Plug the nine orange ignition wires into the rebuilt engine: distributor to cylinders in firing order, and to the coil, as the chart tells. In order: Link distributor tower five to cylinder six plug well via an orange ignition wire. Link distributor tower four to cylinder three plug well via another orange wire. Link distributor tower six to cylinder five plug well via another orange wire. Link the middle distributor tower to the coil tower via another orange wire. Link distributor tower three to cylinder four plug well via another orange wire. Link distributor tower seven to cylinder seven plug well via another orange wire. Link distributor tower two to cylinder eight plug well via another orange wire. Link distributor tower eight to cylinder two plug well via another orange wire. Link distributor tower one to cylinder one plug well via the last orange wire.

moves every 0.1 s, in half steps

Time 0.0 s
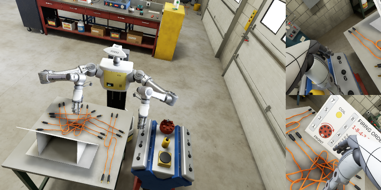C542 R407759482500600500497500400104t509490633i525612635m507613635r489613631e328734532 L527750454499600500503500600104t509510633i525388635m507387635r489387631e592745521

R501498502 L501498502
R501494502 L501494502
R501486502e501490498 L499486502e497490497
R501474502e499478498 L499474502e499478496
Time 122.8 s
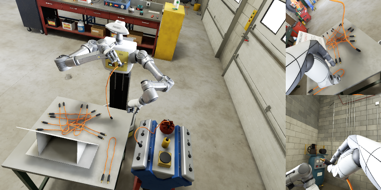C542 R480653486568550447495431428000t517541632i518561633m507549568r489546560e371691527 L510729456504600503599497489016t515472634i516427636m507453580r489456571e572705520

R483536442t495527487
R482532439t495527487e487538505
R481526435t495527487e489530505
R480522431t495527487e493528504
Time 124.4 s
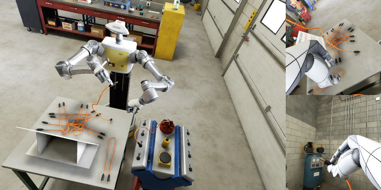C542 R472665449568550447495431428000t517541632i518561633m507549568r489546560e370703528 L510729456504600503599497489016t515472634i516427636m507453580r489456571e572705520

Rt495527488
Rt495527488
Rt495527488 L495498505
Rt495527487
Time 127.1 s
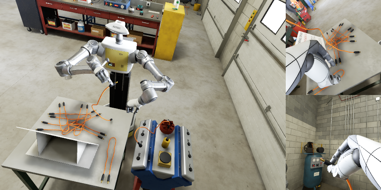C542 R472666450568550447495431428000t517540632i518561633m507549568r489546560e369703528 L509730456504600503599497489016t515472634i516427636m507453580r489456571e572706520

R505502528t494527487 L462524528497500497500
R507504535t494527487 L446534539497502495500
R506504531t494527487 L435540546497502495500
R502500524t494527488 L432544547497502497500
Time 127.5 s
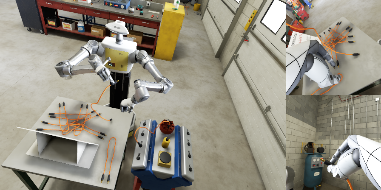C542 R473667456568550447494431428000t517540632i518561633m507549568r489546560e369705528 L498737464507600501599493489016t515472634i516427636m507453580r489456571e572710521

R502500514t494527488 L432546547496504499500
Rt494527488 L433546546496506501500
Rt494527487 L434546548498506501500e480530495
Rt494527487 L434546548499506502500
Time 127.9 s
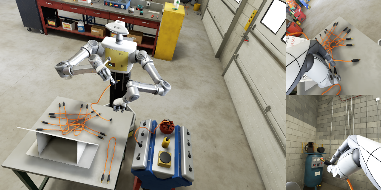C542 R474667457568550447495431428000t517540632i518561633m507549568r489546560e369706528 L484748472508600499599492485016t515472634i516427636m507453580r489456571e569717520

Rt494527487 L436548548499506504500
Rt494527487 L437552545499506504500
Rt493527488 L446564539499506504500
Rt493527488 L455572532499506504500
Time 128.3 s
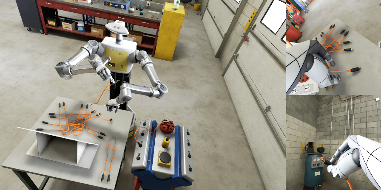C542 R473667457568550447495431428000t517540632i518561633m507549568r489546560e369705528 L471760480505600498598494481016t515472634i516427636m507453580r489456571e564725520

Rt493527488 L463576526501506504500
Rt493527487 L471574522501504504500
Rt493527487 L480560518501504504500
Rt493527487 L487538512
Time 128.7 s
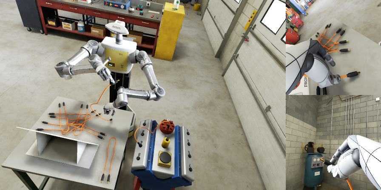C542 R473667457568550447495431428000t517540632i518561633m507549568r489546560e369705528 L466774484503600499597497477016t515472634i516427636m507453580r489456571e561735522

Rt493527487 L494518508
Rt493527488
Rt493527488 L501498502
Rt493527488
Rt493527488
Rt493527487
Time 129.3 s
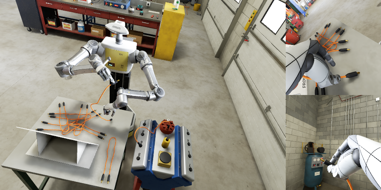C542 R473667457568550447495431428000t517540632i518561633m507549568r489546560e369705528 L465776484503600499597497477016t515472634i516427636m507453580r489456571e561737522

Rt493528487
Rt493528487 L501498502
Rt493527487
Rt493527487
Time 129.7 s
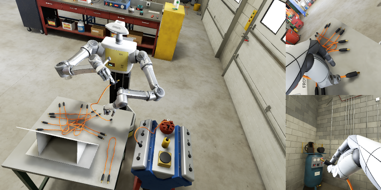C542 R473667457568550447495431428000t517540632i518561633m507549568r489546560e369705528 L466776484503600499597497477016t515472634i516427636m507453580r489456571e561737522

Rt493527487
Rt493527488
Rt493527488
Rt493527488
Rt493527488
Rt493527487
Rt493528487
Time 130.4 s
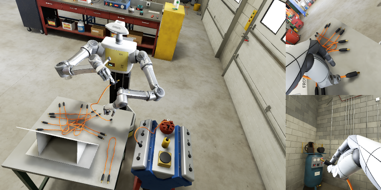C542 R474667457568550447495431428000t517540632i518561633m507549568r489546560e369705528 L466776484503600499597497477016t515472634i516427636m507453580r489456571e561737523

Rt493528487
Rt493527487
Rt493527488
Rt493527488
Rt493527488
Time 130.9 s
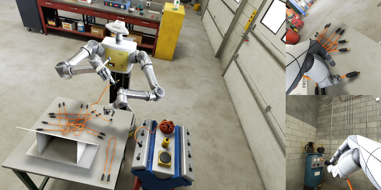C542 R474667457568550447495431428000t517540632i518561633m507549568r489546560e369705528 L466776484503600499597497477016t515472634i516427636m507453580r489456571e561737522

Rt493528487
Rt493528487
Rt493528487
Rt493527488
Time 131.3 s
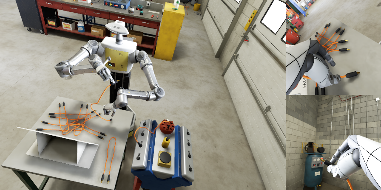C542 R473667457568550447495431428000t517540632i518561633m507549568r489546560e369705528 L466776484503600499597497477016t515472634i516427636m507453580r489456571e561737522

Rt493527488
Rt493527487
Rt493528487
Rt493528487
Rt493527488
Rt492527488
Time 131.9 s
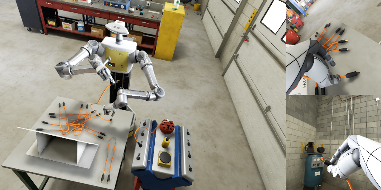C542 R473667457568550447495431428000t517540632i518561633m507549568r489546560e369705528 L466776484503600499597497477016t515472634i516427636m507453580r489456571e561737522

Rt492527488
Rt492528487
Rt492528487
Rt492528487
Rt492528487
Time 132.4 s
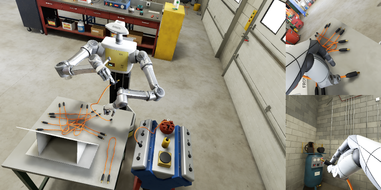C542 R473667457568550447495431428000t517540632i518561633m507549568r489546560e369705528 L466776484503600499597497477016t515472634i516427636m507453580r489456571e561737522

Rt492528487
Rt492528488
Rt492527488
Rt492528487
Rt492528487
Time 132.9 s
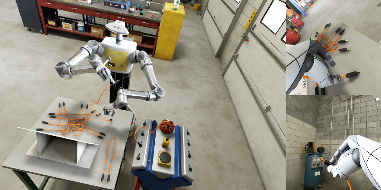C542 R473667457568550447495431428000t517540632i518561633m507549568r489546560e369705528 L466776484503600499597497477016t515472634i516427636m507453580r489456571e561737522

Rt492528487
Rt492528487
Rt492528487
Rt492528487
Rt492528487
Rt492528487
Rt492528487
Rt492528487
Rt492528487
Rt492528487
Rt492528487
Rt492528487
Rt492528487
Rt492528487
Rt492528487
Rt492528487
Rt492528487
Rt492528487
Rt492528487
Rt492528487
Rt492528487
Rt492528487
Rt492528487
Rt492528487
Rt492528487
Rt492528487
Rt492528487
Rt492528487
Rt492528487
Rt492528487
